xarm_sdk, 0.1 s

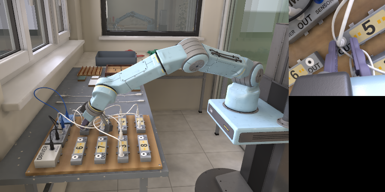R 794 155 52, 51 -22 -84, -40 -92 0, 22. Camera 641 968 500, -10 -92 -37, -99 10 2
arm.set_servo_cartesian([794.4, 155.2, 51.8, -179.9, -33.4, -23.4])
arm.set_gripper_position(254)

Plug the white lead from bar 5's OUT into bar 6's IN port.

arm.set_servo_cartesian([791.3, 158.4, 68.8, -179.9, -33.4, -23.4])
